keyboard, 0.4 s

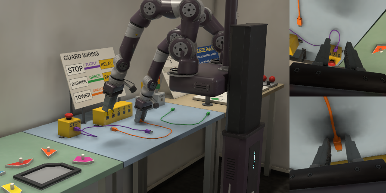R -24 624 2128, -24 95 18, -60 0 -80, 34. L -165 472 1802, -29 94 16, -47 0 -88, 34. Base. Camera 640, 0 23 97, 100 -1 0

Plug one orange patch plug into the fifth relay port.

R> x33
